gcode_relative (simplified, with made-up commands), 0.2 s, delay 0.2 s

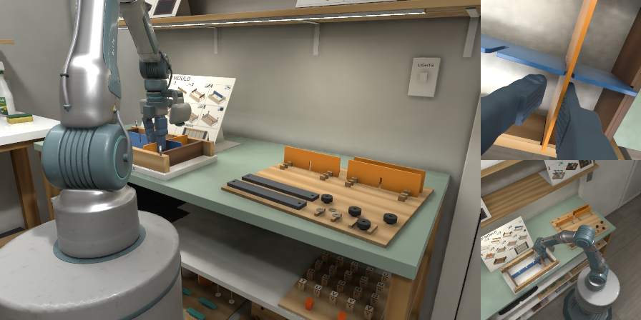R 457 137 67, -1 -1 -100, -25 -97 1, 18. Base. Camera -437 -474 359, 89 34 -30, 35 -94 1

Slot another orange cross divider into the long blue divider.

G91 G1 X-0.6 Y-2.3 Z22.7 A0.0 B0.0 C-0.2 S18.0
